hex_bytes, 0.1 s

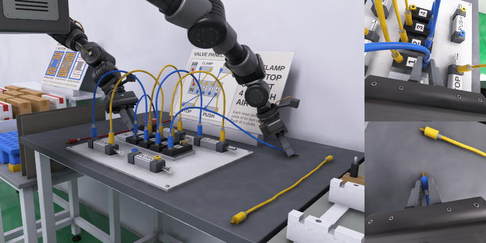R 336 335 1024, 51 86 -4, -8 0 -100, 14. L -157 275 1093, 50 74 -45, -67 1 -74, 15. Camera 345, 0 23 97, 100 -1 0

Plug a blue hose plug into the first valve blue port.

800801800800800800FFF7E580181F800800800FFF
